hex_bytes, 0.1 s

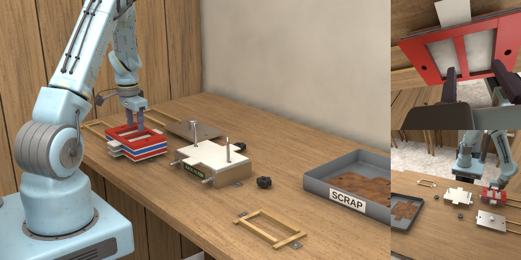R -221 539 1547, 0 100 0, 57 0 -82, 53. Base. Camera 634, -2 35 94, 100 5 0

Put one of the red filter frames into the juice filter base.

805811874800800800960800800800
